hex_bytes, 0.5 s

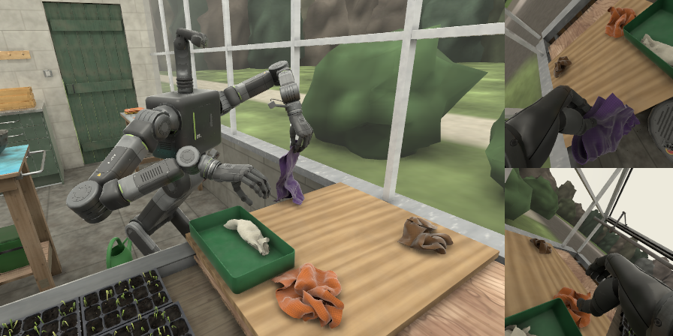R 0 385 773, 54 82 -17, 78 -57 -26, 50, tips 15 14 124, 21 79 125, 4 79 126, -12 80 122, -27 81 109. L 159 371 1156, -14 97 21, -55 -25 80, 0, tips 15 -38 125, 22 -52 126, 3 -50 126, -13 -47 122, -28 -49 110. Base. Camera 1379, -1 36 93, 100 4 0

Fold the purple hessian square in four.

8008008008008008007A380080080080080080080080080080080080080080080081C58D86E7707E9812FFF800800800800800800800800800800800800800800800800800800
